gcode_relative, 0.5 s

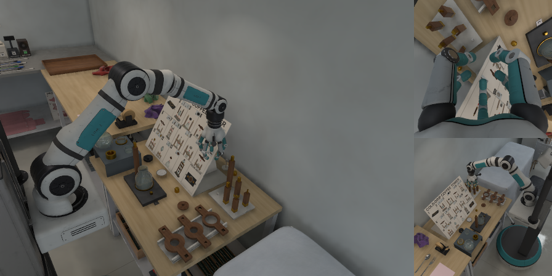R 686 46 268, 0 0 -100, 0 100 0, 52, tips 0 -34 147, 32 -11 146, 20 27 146, -20 27 146, -32 -10 147. Base. Camera 35 -762 1012, 51 67 -54, 82 -57 6

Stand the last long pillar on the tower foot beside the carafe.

G91 G1 X92.8 Y-26.7 Z-1.7 A0.0 B-0.3 C0.5 S52.8
